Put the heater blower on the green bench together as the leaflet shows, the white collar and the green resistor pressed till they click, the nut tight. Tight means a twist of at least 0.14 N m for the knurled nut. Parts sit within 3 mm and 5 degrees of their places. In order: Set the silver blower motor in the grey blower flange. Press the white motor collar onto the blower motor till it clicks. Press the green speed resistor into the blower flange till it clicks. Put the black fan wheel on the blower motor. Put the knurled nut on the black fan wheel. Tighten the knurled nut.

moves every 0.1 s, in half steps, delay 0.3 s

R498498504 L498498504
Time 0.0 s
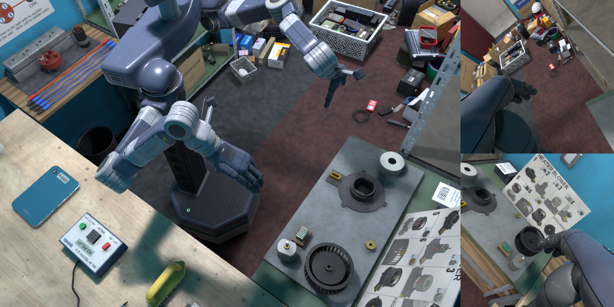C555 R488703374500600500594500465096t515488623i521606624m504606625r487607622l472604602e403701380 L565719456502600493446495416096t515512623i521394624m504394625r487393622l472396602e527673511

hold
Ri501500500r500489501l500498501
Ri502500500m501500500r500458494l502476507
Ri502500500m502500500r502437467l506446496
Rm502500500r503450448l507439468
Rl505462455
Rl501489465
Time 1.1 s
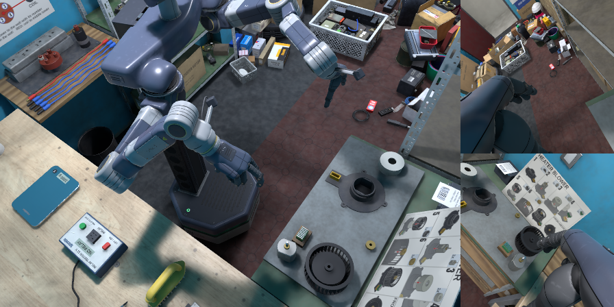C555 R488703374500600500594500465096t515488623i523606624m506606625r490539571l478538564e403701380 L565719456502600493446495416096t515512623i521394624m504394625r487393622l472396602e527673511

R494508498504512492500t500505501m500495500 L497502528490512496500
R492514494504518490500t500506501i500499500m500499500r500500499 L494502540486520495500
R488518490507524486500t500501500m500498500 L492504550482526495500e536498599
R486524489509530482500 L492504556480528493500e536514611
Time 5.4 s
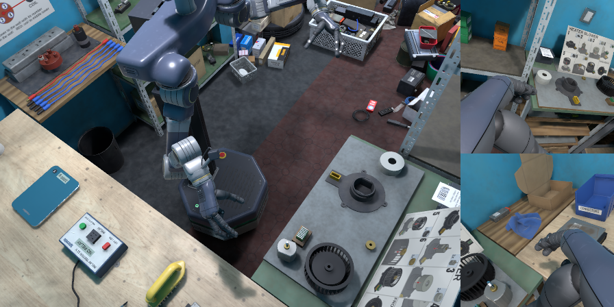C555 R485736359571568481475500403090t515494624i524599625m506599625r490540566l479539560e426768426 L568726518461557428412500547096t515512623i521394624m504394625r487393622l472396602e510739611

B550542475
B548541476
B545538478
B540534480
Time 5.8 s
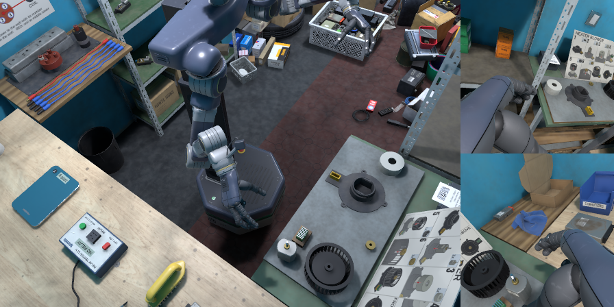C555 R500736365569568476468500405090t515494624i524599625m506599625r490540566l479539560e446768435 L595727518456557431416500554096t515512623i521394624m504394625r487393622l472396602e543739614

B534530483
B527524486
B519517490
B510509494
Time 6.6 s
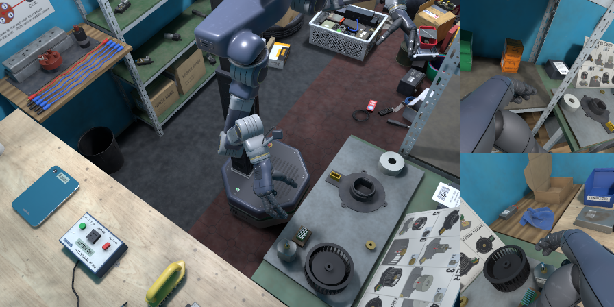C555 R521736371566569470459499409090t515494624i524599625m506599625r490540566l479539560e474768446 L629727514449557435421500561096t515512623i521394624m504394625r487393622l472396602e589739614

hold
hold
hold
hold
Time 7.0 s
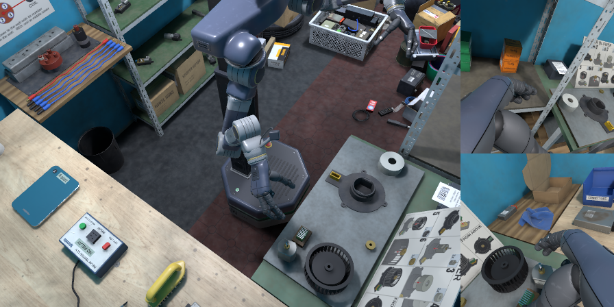C555 R519736370567568470459500409090t515494624i524599625m506599625r490540566l479539560e474768446 L627726513450557435421500561096t515512623i521394624m504394625r487393622l472396602e589739614

hold
hold
R490512490500500502500t500506500i500493500m500492500e512506506
R481530475502500502500i500490500m500489500e521512515
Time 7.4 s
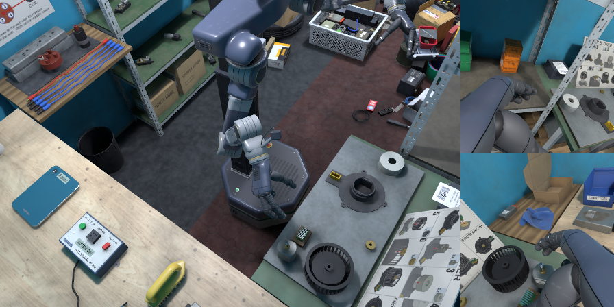C555 R520736370566568470459500409090t515494624i524599625m506599625r490540566l479539560e474768446 L628727513450557435421500561096t515512623i521394624m504394625r487393622l472396602e589739614

R474554459502500504500t500506500i500496500m500495500
R466572449502502506500t500505500i500496500m500496500
R466582445504502508500t500505501
R474584447504502508500t500516500i499492500m500492499r500500498l500500498
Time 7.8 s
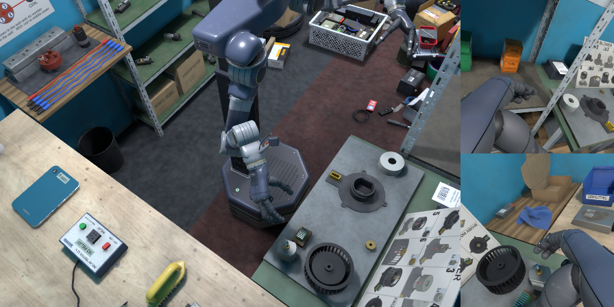C555 R517741366566570471459500409076t515500624i524591626m506591625r490540566l479539560e477769447 L628727513450557435421500561096t515512623i521394624m504394625r487393622l472396602e589739614

R484566457t500505500i500499500m500498500r500500501l501500500
R493544470500500504500t501513499i499494500m500494499r500500499l500500498
R499522486500500502500t500493500i500503500m500503501r500500501l500500501
hold
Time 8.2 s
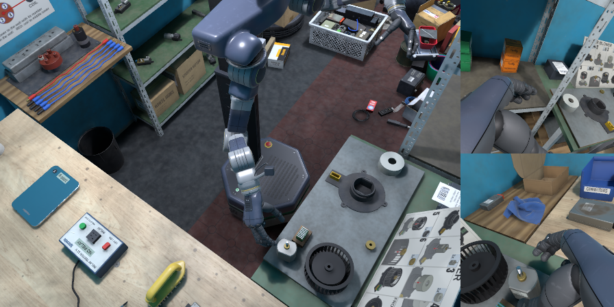C555 R511758355561574472458500409060t515511625i524586626m506586625r490540565l478539559e479771452 L628727513450557435421500561096t515512623i521394624m504394625r487393622l472396602e589739614

hold
R498498500m500502500
hold
R500500500t500503500i500497500m500496500
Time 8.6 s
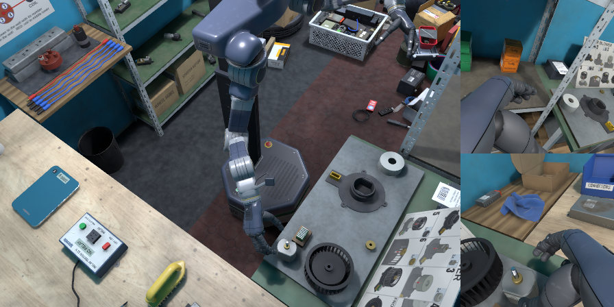C555 R511763352561574472459500409066t515507625i523588626m506588626r490540566l478539560e480772453 L628727513450557435421500561096t515512623i521394624m504394625r487393622l472396602e589739614

R506510498i500496500
R514524495t500504500i500496500m500495500
R522536491t500499500i500501500m500499500
R526540489t500509500i500496500m500495499r500500499l500500499
R520532491t500502500i500498500m500499500r500500501l501500500
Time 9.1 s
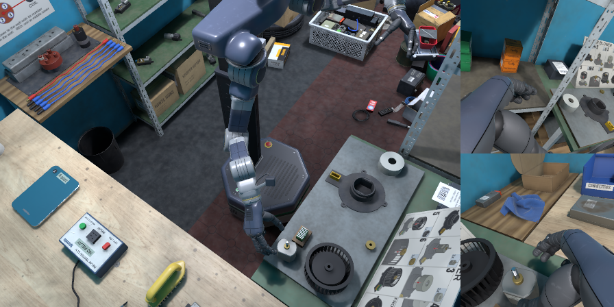C555 R511764351561574472458500409063t515507625i524586626m506585626r490540566l478539560e480772453 L628727513450557435421500561096t515512623i521394624m504394625r487393622l472396602e589739614

R512520494500502500500t500507499i500496499m500496499r500500499l501500499e498500500
R506508498t500498500i500501500m500502500r500500501l500500501e494498498
Ri500501500e498498498
R498498500500500500500
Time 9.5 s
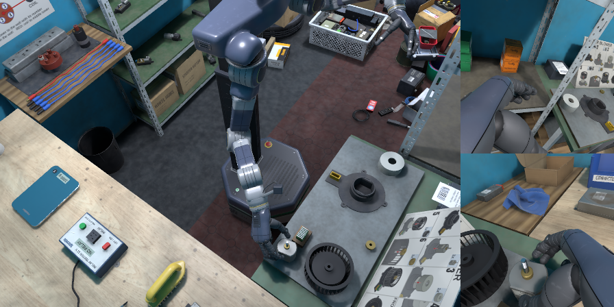C555 R516771349561575472458500409054t515513625i523583626m506581625r490540566l479539559e482773455 L628727513450557435421500561096t515512623i521394624m504394625r487393622l472396602e589739614

hold
Rt500504500i500496500m500496500
R498500502t500511500i500488500m500488500
R498502502i500488500m500488500
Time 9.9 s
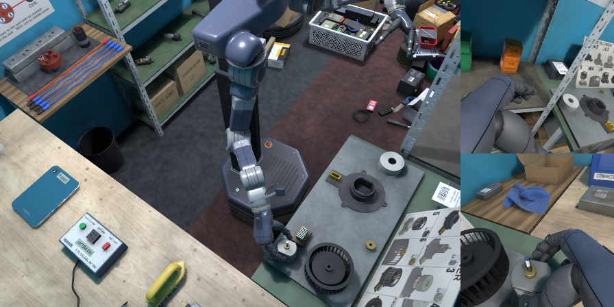C555 R517772348560575472458500409057t515511625i524583625m506583625r490540566l478539560e482772455 L628727513450557435421500561096t515512623i521394624m504394625r487393622l472396602e589739614

Ri500488500m500488500
Rt500510498i500496499m500496498r500500499l501500499
Rt502531491i498487496m500487495r500500497l501500498
Rt505549480i497478493m499479491l501500497
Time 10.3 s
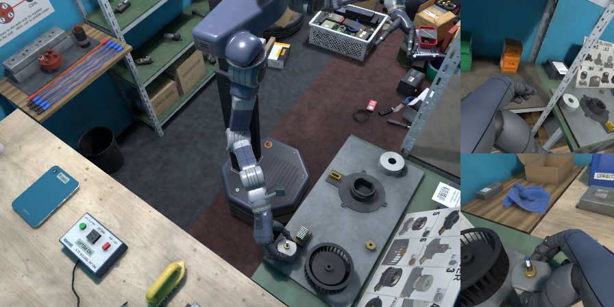C555 R517773348560575472458500409044t515516625i524576626m506576626r490540566l478539560e482772455 L628727513450557435421500561096t515512623i521394624m504394625r487393622l472396602e589739614

Rt505551477i497474492m499476490r500500497
R498498500t506551476i497472491m499473489r500500497l500500497
R498492502r500500497
R500480502r500500497l500500498
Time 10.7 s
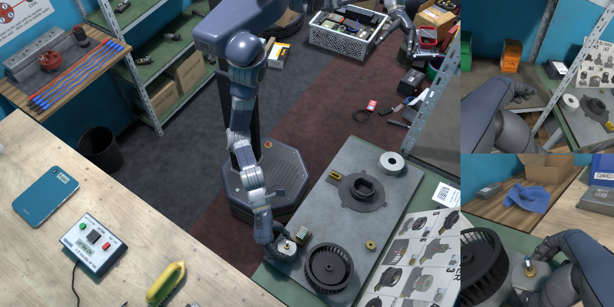C555 R517773349560575472458500409042t515518624i524575625m506575625r490540564l479539558e482773455 L628727513450557435421500561096t515512623i521394624m504394625r487393622l472396602e589739614

R508454508r500500497l500501498
R515428515498502500500
R525410525498504500500r500501497l500501498
R535404531500506500500
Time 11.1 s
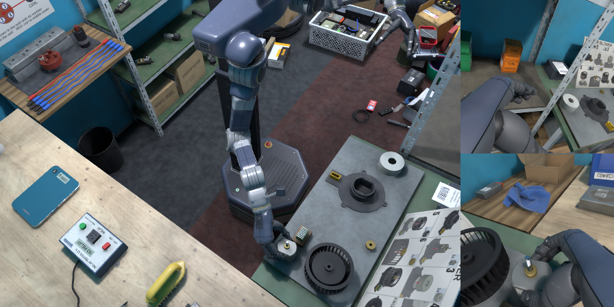C555 R518772349560575472458501409041t515519624i523575625m506575625r490540561l479540555e482772454 L628727513450557435421500561096t515512623i521394624m504394625r487393622l472396602e589739614

R545408538500506500500l500501498e494476442
R552414544500504500500r499501499e500474440
R560424550500504500500e510472440
R566434555500504498500e522472441
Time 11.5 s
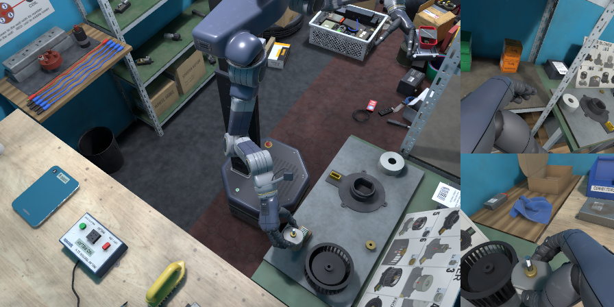C555 R522757352559575471456500410041t515519624i522575625m506575625r491540558l479541553e481770446 L628727513450557435421500561096t515512623i521394624m504394625r487393622l472396602e589739614

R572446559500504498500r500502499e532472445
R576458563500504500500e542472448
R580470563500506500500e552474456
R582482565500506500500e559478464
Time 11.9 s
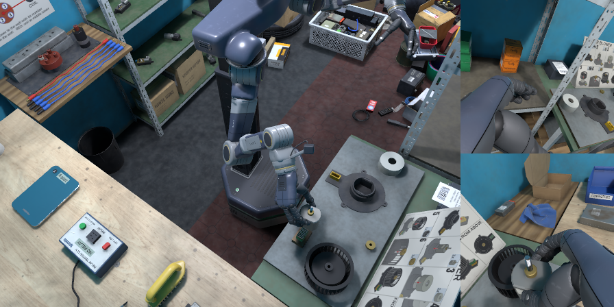C555 R537739363558575468452500412041t515519624i522575625m506575625r490541557l478542551e483764433 L628727513450557435421500561096t515512623i521394624m504394625r487393622l472396602e589739614

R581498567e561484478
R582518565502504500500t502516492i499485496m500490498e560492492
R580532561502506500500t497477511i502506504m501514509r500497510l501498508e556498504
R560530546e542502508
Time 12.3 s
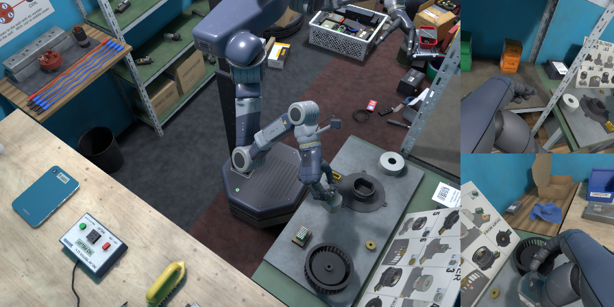C555 R554732376557574465448500415000t518551614i521558621m506555618r490543556l478542551e494758424 L628727513450557435421500561096t515512623i521394624m504394625r487393622l472396602e589739614

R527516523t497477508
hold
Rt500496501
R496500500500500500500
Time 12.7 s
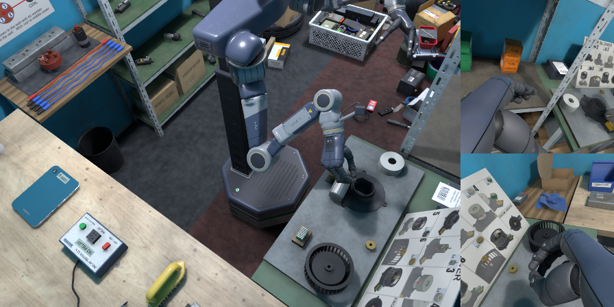C555 R571738389556575463445500416007t516539622i523562624m506561624r490540563l479540557e505757424 L628727513450557435421500561096t515512623i521394624m504394625r487393622l472396602e589739614

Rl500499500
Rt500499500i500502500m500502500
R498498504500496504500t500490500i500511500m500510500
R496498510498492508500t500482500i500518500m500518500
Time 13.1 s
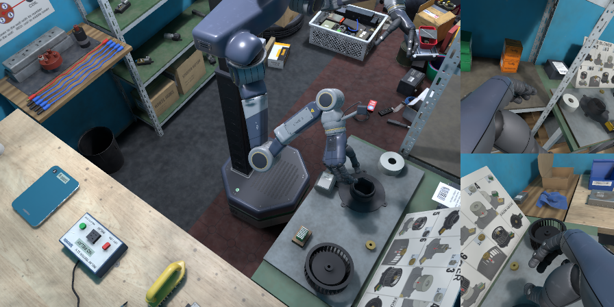C555 R572738390556575464445500416022t515528624i523565625m506565625r490540566l479540559e506757424 L628727513450557435421500561096t515512623i521394624m504394625r487393622l472396602e589739614

R493498518495488516500t500476500i500524500m500524500e504504506
R493500524493482522500t500480500i500520500m500520500e515516525
R495502528491478526500e521524537
R495502530491476528500e521524537
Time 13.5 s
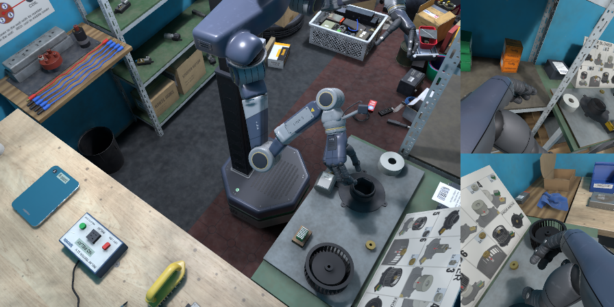C555 R572738390555576464447499415034t515523625i523571625m506571625r490540566l479539559e506757424 L628727513450557435421500561096t515512623i521394624m504394625r487393622l472396602e589739614

R495504532491476530500t500498500e517518533
R495506530491478530500e513516529
R495508530491478528500e509514526
R495508530493476528500e505512522
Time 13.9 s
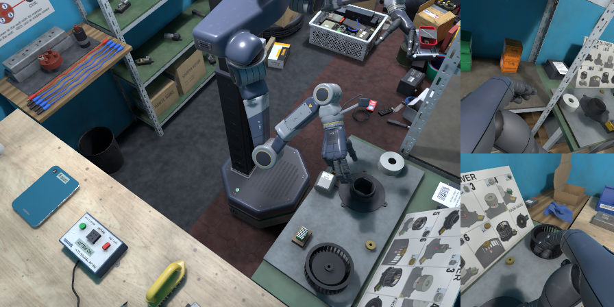C555 R571739396544584468463484408080t515499625i523595625m507594625r490540566l479539559e510761430 L628727513450557435421500561096t515512623i521394624m504394625r487393622l472396602e589739614

R493510530493476528500e501510518
R493512528491476528500e497510516
R495514528491476530500e496508512
R495514528491476530500e494506510
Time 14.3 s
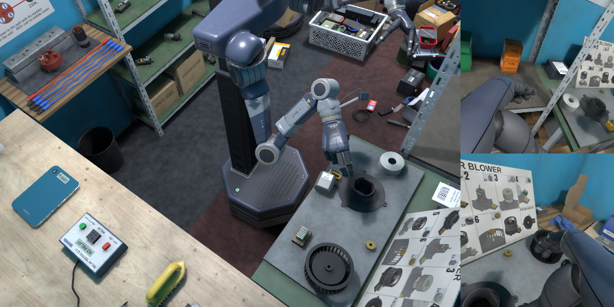C555 R570741403531590469485473405081t515499625i523595625m507595625r490540566l479539559e512764436 L628727513450557435421500561096t515512623i521394624m504394625r487393622l472396602e589739614

R495516526493476528500e493510520
R495518524493476528500e495516534
R493520524491478528500e492520540
R493522524491478528500e487516532
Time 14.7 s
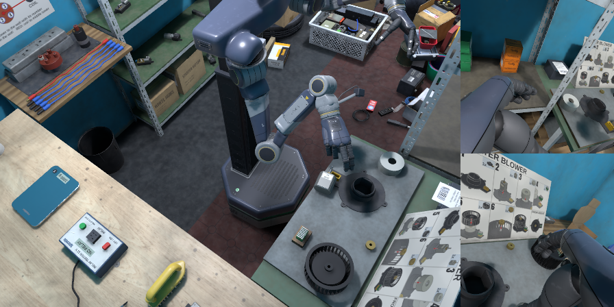C555 R568744409516593467510465407081t515499625i523595625m507595625r490540566l479539559e511766439 L628727513450557435421500561096t515512623i521394624m504394625r487393622l472396602e589739614

R493526522491476528500e481512521
R493526518491476528500e479510517
R493528516493476530500e479508517
R495528516493476530500
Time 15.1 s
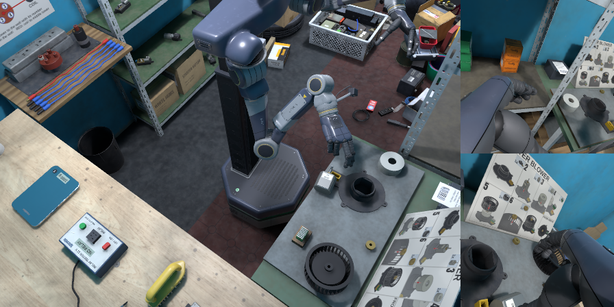C555 R567748415501593463533465413081t515499625i523595625m506595625r490540566l479539559e509770446 L628727513450557435421500561096t515512623i521394624m504394625r487393622l472396602e589739614

R493530514491476528500
R494530510491478528500
R494532510493478528500
R494532508493476528500
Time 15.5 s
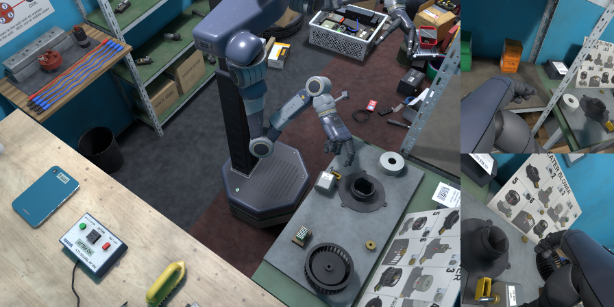C555 R566754418488589456556470423081t515499625i523595625m506595625r490540566l479539559e504772450 L628727513450557435421500561096t515512623i521394624m504394625r487393622l472396602e589739614

R496532506491476528500
R496530504491478526500
R494524504493482522500
R496518502495486516500
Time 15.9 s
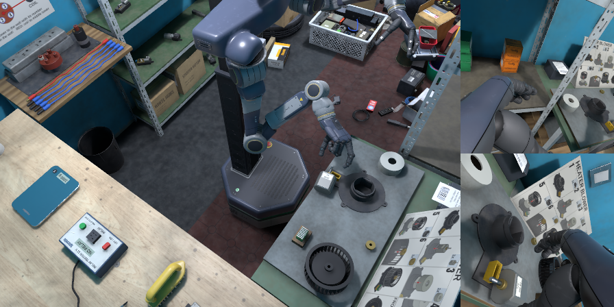C555 R564761420478583448574480436081t515499625i523595625m506595625r490540566l479539559e498774457 L628727513450557435421500561096t515512623i521394624m504394625r487393622l472396602e589739614

R496510500498492508500
hold
hold
hold
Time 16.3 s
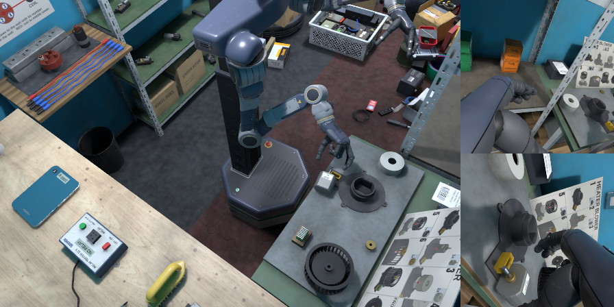C555 R564766421472575440585490448081t515499625i523595625m506595625r490540566l479539559e494775464 L628727514450557435421500561096t515512623i521394624m504394625r487393622l472396602e589739614

hold
hold
R496500498
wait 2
R494512494500498502500i500498500m500498500
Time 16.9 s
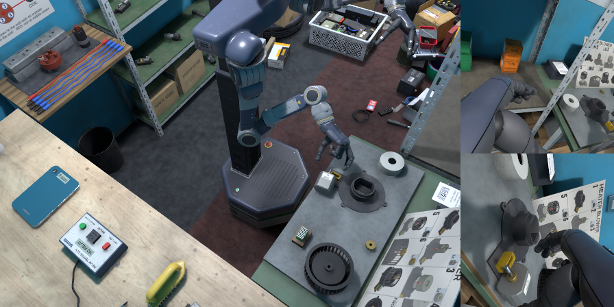C555 R564767420472575440586491449081t515499625i523595625m506595625r490540566l479539559e493775466 L628727513450557435421500561096t515512623i521394624m504394625r487393622l472396602e589739614

R491526486t500504500i500495500m500495500
R487538477500496502500i500495500
R485542473498496502500
R487534477i500498500m500498500
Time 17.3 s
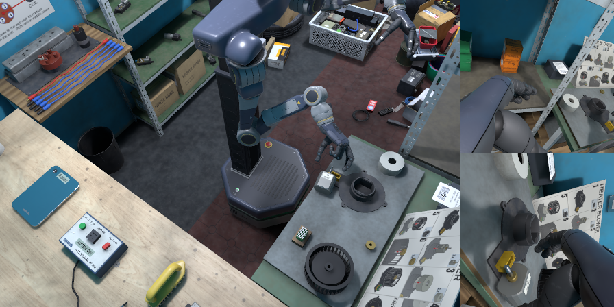C555 R563768420472575440586492450081t515499625i523594625m506594625r490540566l479539559e492776468 L628727513450557435421500561096t515512623i521394624m504394625r487393622l472396602e589739614

R491520486t500511500i500494500m500494499r500500498l500501499
R494508492t500502500i500498500m500498500r500500501l500501500
Ri500501500m500502500r500500501l500500501
Ri500503500
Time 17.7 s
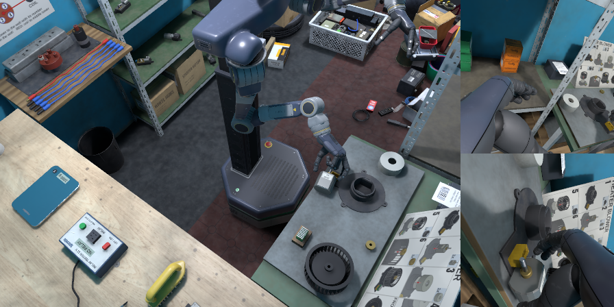C555 R561776415472574439587493451072t515503625i523589625m506590625r490540566l479539559e488775482 L628727514450557435421500561096t515512623i521394624m504394625r487393622l472396602e589739614

Rm500502500
Rt500503500i500495500m500495500
R498502498t500511500i500488500m500488500
R496504498i500488500m500488500
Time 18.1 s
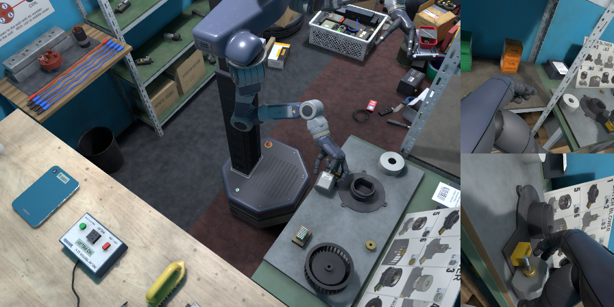C555 R561777414472574439587492451068t515505625i523588625m506589625r490540566l478539560e488774484 L628727513450557435421500561096t515512623i521394624m504394625r487393622l472396602e589739614

R496504498t500510500i500501500m500488500
Rt501508499i500496499m500497499r500500499l500500499
Rt503530494i499485498m500488496r500500497l501500498
Rt505547485i498475496m499478493l501500497
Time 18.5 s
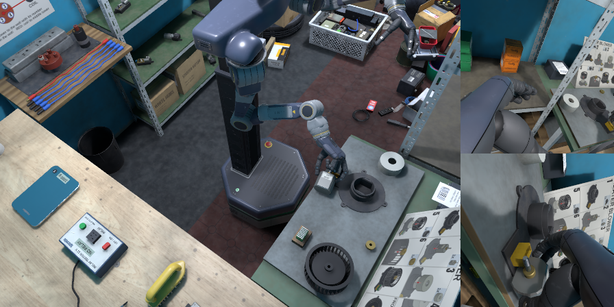C555 R561777414473574438587492452057t515510625i524583625m506582625r490540566l478539560e488774484 L628727513450557435421500561096t515512623i521394624m504394625r487393622l472396602e589739614

Rt506551482i498472495m499475492r500500497
R496500500t506552480i497469493m499472491r500500497l501500497
R496494498r500500497
R496484498r500500497l501501498
